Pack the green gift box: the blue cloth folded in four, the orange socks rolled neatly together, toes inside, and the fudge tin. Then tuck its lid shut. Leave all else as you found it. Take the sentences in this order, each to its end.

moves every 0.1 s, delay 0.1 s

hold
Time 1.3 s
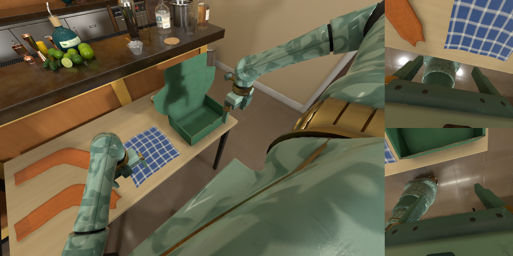C552 R546619359500600501577500564110e596521327 L441643302500600501576500564110e442603231 E459552

Le496499500
L500499500e490498500
Le491499500
R500499499
hold
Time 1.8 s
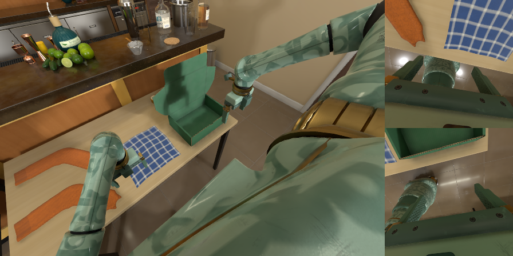C552 R546618359500600500577500564110e596521327 L441643302500600501576500565110e439603231 E459552

hold
hold
B500499500
B499495500
B498487500
B497479500
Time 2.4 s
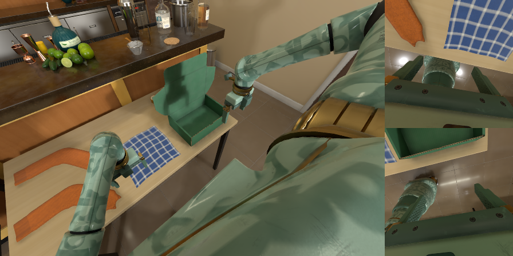C552 R547618359500600501577499564110e596521327 L441643303500600501576499565110e440603231 E459552

L502500501 B496472500
B495467500
B494463501
B494460501
B494459500
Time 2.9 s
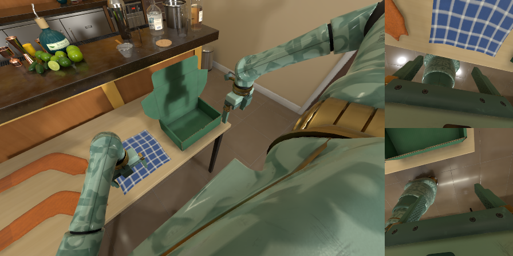C552 R546618359500600501577500564110e597521328 L441643302500600501576500565110e441603232 E459552

B494459500
B495463500
B495467500
B496472500
B497479500
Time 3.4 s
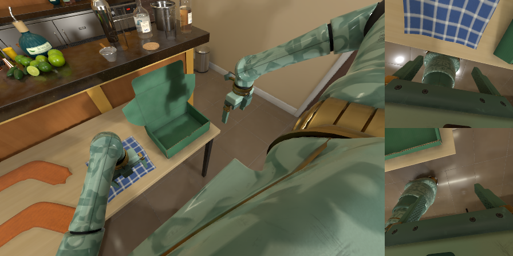C552 R546618359500600500577500564110e596521327 L441643302500600500576500565110e440603231 E459552

B498488500
hold
hold
hold
hold
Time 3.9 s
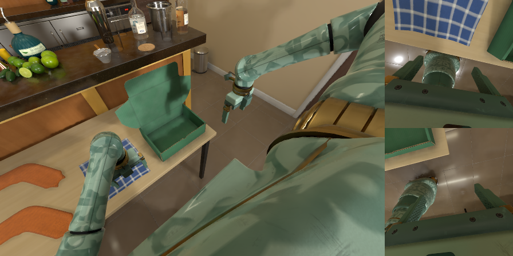C552 R546618359500600501577500564110e596521327 L441643303500600501576500565110e439603231 E459552

hold
hold
hold
hold
R500499500e499498499 L500499500e501504501
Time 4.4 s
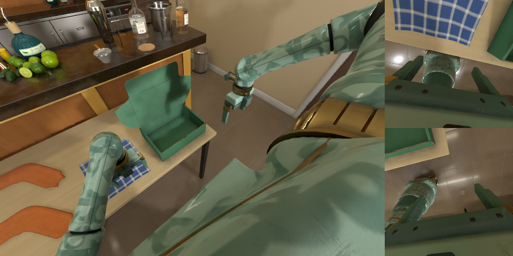C552 R546618359500600501577500564110e596521327 L441643302500600501576500565110e439603231 E459552

Re497497499 Le503510502
R500499499e497497498 Le505514503
Re497498497 Le506514504
R500500499e497499498 L500500500e505511504
Le503506502
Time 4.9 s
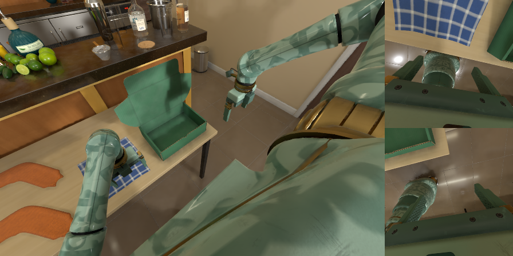C552 R547612358500600501577500564110e595514325 L442637301500600501576500564110e442603231 E459552

hold
hold
hold
hold
E503500
E521498
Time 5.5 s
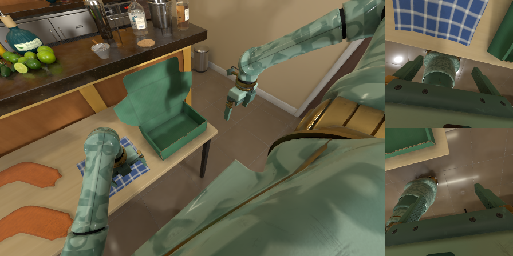C552 R548612358500600501577500564110e595513324 L442637301500600501577500564110e443603231 E459552

E551496
E584493
E609492
E619491
E610492
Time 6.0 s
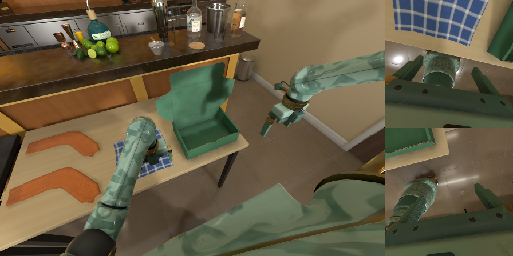C550 R602613320500600500598500520110e629514268 L482637319500600501598500521110e450604257 E487550

E583493
hold
hold
hold
hold
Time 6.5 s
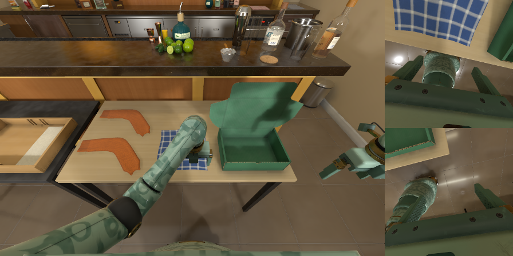C549 R620613295500600500600500498110e634514238 L503638321500600501600500499110e458604267 E500549

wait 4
L500499501500503500500
L500497504500508500500
L499496509501515500500e491494514
L498495513501521500500e485491521
R500499500 L496493516501527500500e482487525
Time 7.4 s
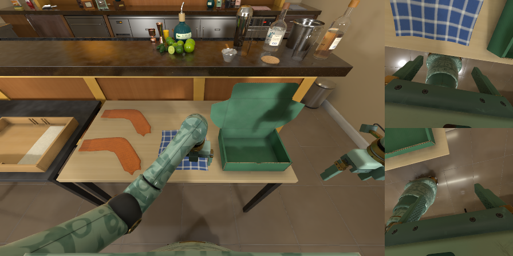C549 R620613295500600500600500498110e634514238 L503637324500600501599500483110e454602273 E500549

L493492519500531501500e480482528
L488490522500534501500e478478530
L483489524499535501500e475474531
L477487527498535502500e473469532
L472484529498535502500e473465531
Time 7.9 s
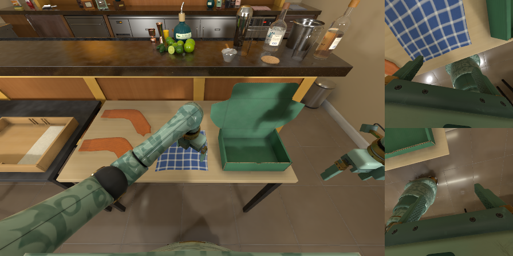C549 R620613295500600500600500498110e634514238 L495631336497600501567503426110e443589289 E500549

L468481530497533501500e472463527
L465478530497530500500e472461523
L463476529498527499500e473461519
L464475527499523499500e475463514
L467475524500519498500e478467511
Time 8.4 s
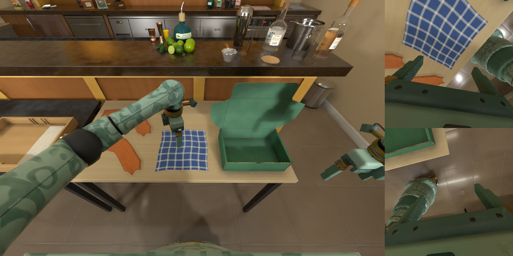C549 R620613295500600500600500498110e634514238 L479621351496600499524500403110e429569301 E500549

L471476521500516498500e481471508
L475479518501513498500e484475505
L481484513501509498500e489482503
L487488508501505499500e492488501
L495494503
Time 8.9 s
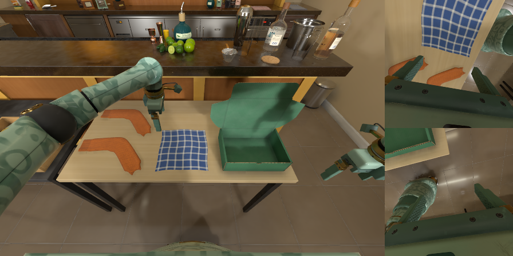C549 R620613295500600500600500498110e634514238 L465610361500600500499500400110e422557303 E500549

L498498501500501500500
hold
hold
L500500499
hold
R499501499500500501500
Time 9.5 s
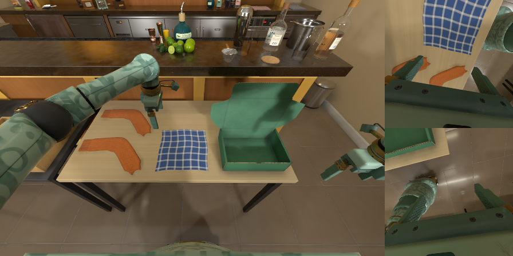C549 R620613295500600500600500498110e634514238 L465610361500600500498500400110e421557303 E500549

R498502499500500502500e503506495
R497502498501501503500e504510492
R494503498501501504500e504511492
R491505498501500506500e505516491
R487507500501499507500e506521491
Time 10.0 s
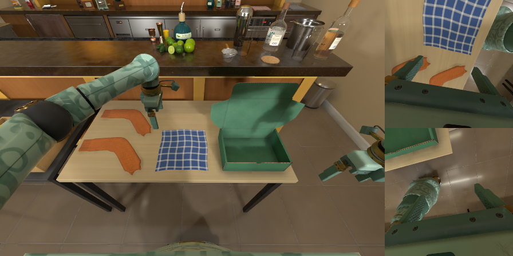C549 R618615294494600502600506497110e636520235 L465610361500600500498500400110e421557303 E500549

R483508501502498508500e505524493
R477509503502497510500e505528493
R471509505502495511500e504531497
R466508509502493511500e503535502
R459506512503490512500
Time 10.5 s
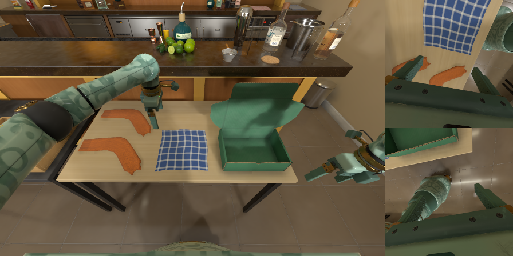C549 R605620297476597504597524505110e638535232 L465610361500600500498500400110e421557303 E500549

R452503515504488513500
R448500516504485512500e496533519
R445496518505482511500e492530529
R442490520506480509500e490525534
R441487518506478507500e487520539
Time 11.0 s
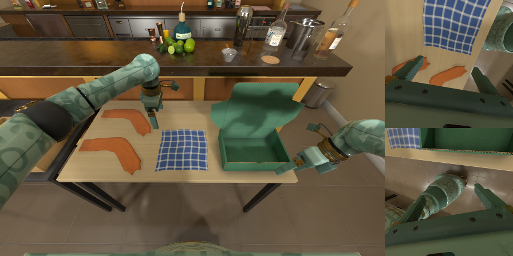C549 R576619306455590501584541535110e635552244 L465610361500600500498500400110e421557303 E500549

R443483516506476505500e484513543
R445480514507474503500e481505547
R450478511508474501500e479496546
R456477509509474498500e477489545
R462477507509474495500e476482543
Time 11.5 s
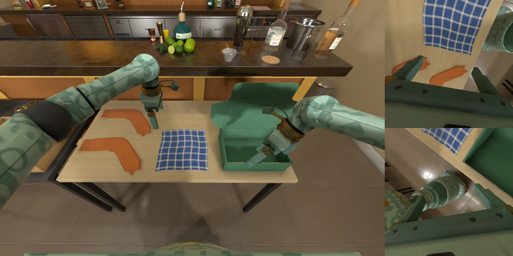C549 R546608314457590490552534578110e625553269 L465610361500600500498500400110e421557303 E500549

R469479505509476493500e475477539
R475479505509477491500e475471535
R481480505508478490500e476467530
R488482505508481489500e475466525
R492483505508484488500e476467520
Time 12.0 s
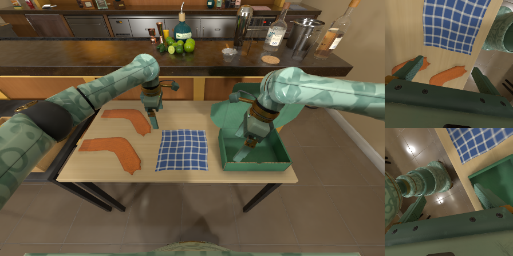C549 R536598317476596490524516596110e612538287 L465610361500600500498500400110e421557303 E500549

R496484505507486488500e479470515
R499486505506488489500e482470510
R500488505506490491500e485474507
R501490504505492492500e486479505
R502493502503494493500e490484503
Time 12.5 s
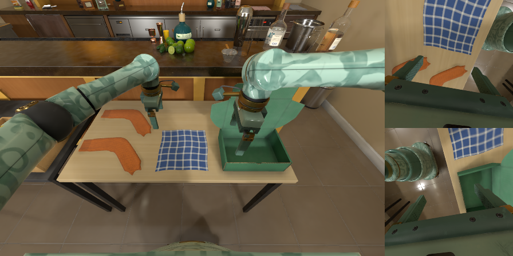C549 R535591320496600498504502600110e603524292 L465610361500600500498500400110e421557303 E500549

R501494502502497496500e494488501
R501497501501499498500
hold
hold
hold
R489507515500500500487 L500499500500500500487
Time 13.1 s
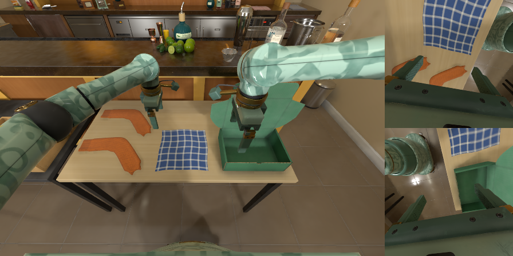C549 R535590320500600500501500600110e601520293 L465610361500600500498500400110e421557303 E500549

R478514530500500500474 L500499499500499500474
R472518537
R472518538501499500488 L499500500500500500488
R473518538
R474518537502500501487 L501499499500500500487
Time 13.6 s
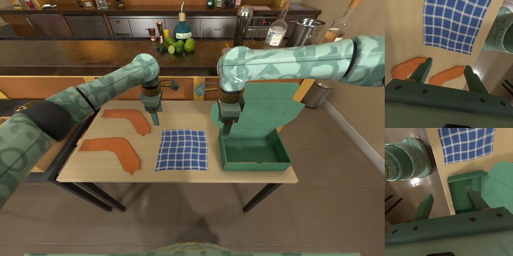C549 R524598336501600499501501600072e583528302 L465610361500600500499500400072e421557303 E500549

R473518538
R472518539501500500487 L500500499500500500487
R472517539
R474516535
R485510521
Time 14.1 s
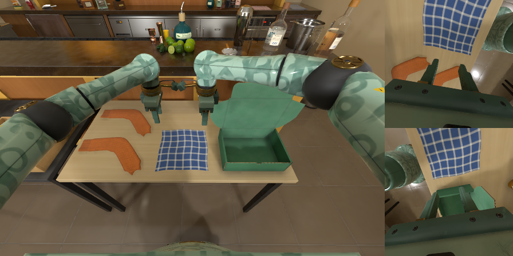C549 R510608357501600498501502600046e557541306 L465610361500600500499500400046e421557303 E500549

R494504508
hold
hold
hold
hold
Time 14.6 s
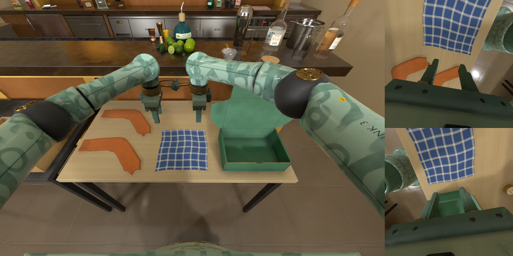C549 R507610360500600500501500600046e553542306 L465610361500600500499500400046e421557303 E500549

R500501499 L500501500
R500506499e505512501 L500506500e499507501
R500513500e506524503 L500513499e497515502
R500520501e507532504 L500520500e496523503
R500524501e507535504 L500524501e496526503
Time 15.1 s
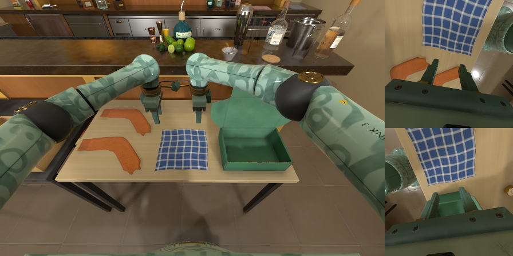C549 R507610359500600500501500600046e555547306 L465610360500600500499500400046e420559303 E500549

R500530499e506538504 L500529500e497529503
R500527499e506534504 L501527499e497527503
R500524499e506530505 L501524499e496524504
R500520500e506526505 L500520500e495522504
R500520500e506525505 L500519500e495522504
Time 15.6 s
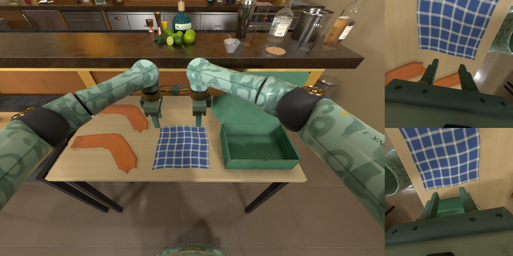C549 R507612355500600500501500600046e559552304 L465612356500600500499500400046e418561301 E500549

R500522499e506527505 L500521499e495522504
R500521499e506526506 L500521499e495521505
R500520500e506525506 L500520500e495521505
R500519500e506526506 L500519500e494521505
R500519499e506526506 L500519499e494520506
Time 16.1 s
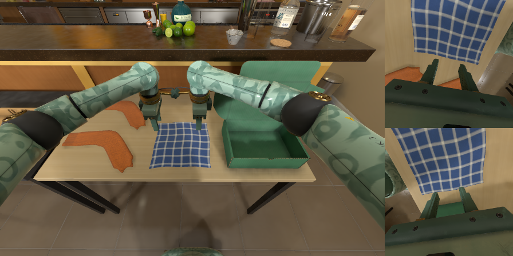C549 R507612350500600500501500600046e562553303 L465612351500600500499500400046e415560298 E500549

R500518499e507524507 L500517499e493519506
R500512500e507520507 L500512499e493515506
R500505499e505513505 L500506499e495508504
R500500499501500500500 Le498500501
L500498499
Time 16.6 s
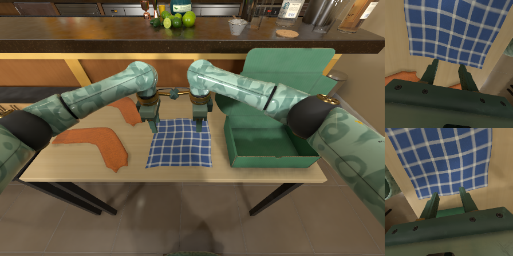C549 R507608346500600500501500600046e564553301 L465609347500600500499500400046e412557297 E500549

hold
hold
hold
R503517499499500500500 L504522500501500500500
R506534500 L508543501
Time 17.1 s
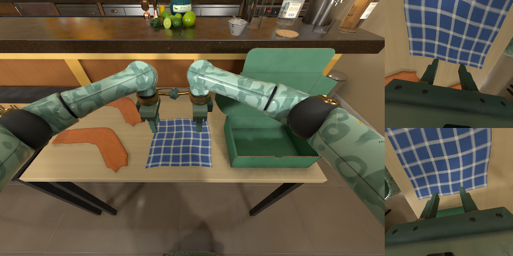C549 R507610347500600501501499600046e564555301 L465610347500600500499500400046e413559297 E500549

R506540501 L507548501
R504535501500501501500 L503538500
R502529499 L501530498
R501522499500500500500 L500521499
R500519499 L500512499
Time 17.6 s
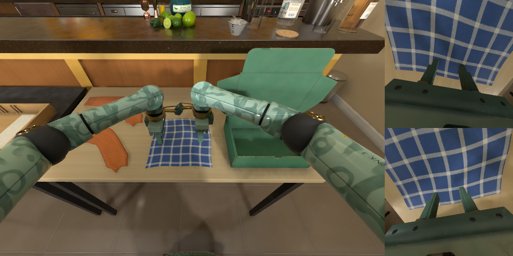C549 R510629347500600499502501600046e563565299 L467631348500600500499500400046e418569295 E500549

R500515500
R500508500
hold
R501504500
hold
R501504500500500500490 L500505500500500500490
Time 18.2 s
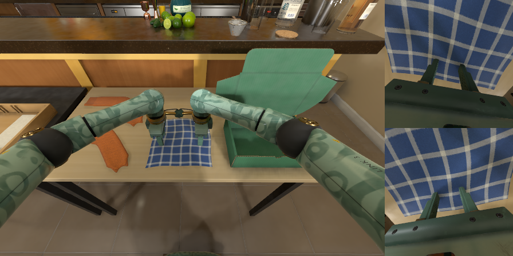C548 R510632347500600500502500600046e562566298 L467631348500600501499501400046e418569295 E500549

R501504500500500500490 L500505500500500500490
R501504500499500500490 L500504499500500500490
R500504500499500500490 L500504500500500500490
R500504500500500500490 L499504500500500500490
R500504499500500500490 L499504500500500500490
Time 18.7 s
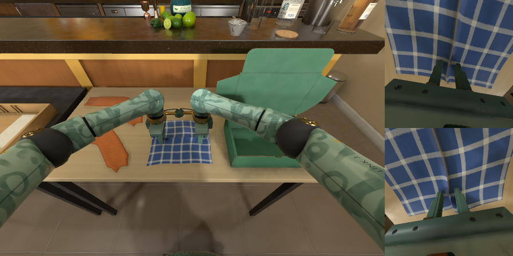C548 R510632348500600500502500600024e562566298 L468631348500600500499500400024e418569295 E500549

R501504499499500500490 L499504500500500500490
R501504499499500500492 L499504500500500500492
R501504500500500499493 L499504500500500500493
hold
L499504500500500500495
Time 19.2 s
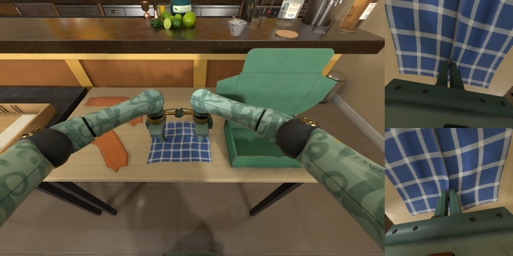C548 R509632347500600500501500600006e561566298 L467631348501600501499501400006e418570295 E500549

R501504500499500500495
hold
hold
hold
hold
R498487502 L497487503
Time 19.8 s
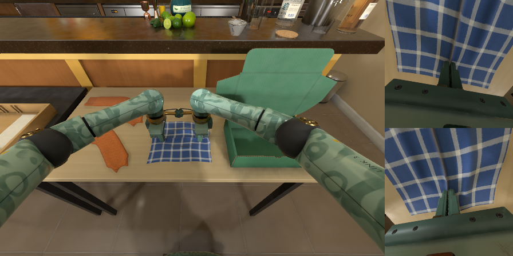C548 R510632347500600499501501600002e561566298 L467631348501600501499501400002e418570295 E500549

R496469506 L494469506
R495457508 L493457508
R495455506 L493456507
R496457506 L493458507
R496457507 L493457508
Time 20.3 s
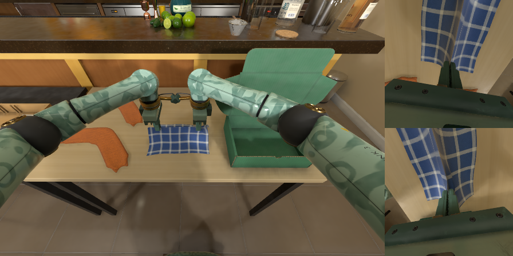C549 R507613351500600499501501600002e560556301 L464612351501600501499501400002e415559298 E500549

R496458507 L493457507
R496461506 L493461506
R498475504 L495475504
R500491501
hold
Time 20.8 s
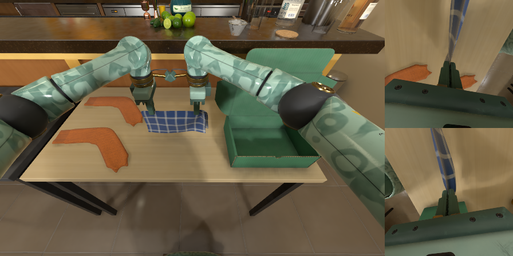C549 R505597353499600499501501600002e557547303 L462596354501600501499501400002e414550300 E500549

L498501500500500501500
hold
hold
hold
R502513492507501499500 L499513492507500501500
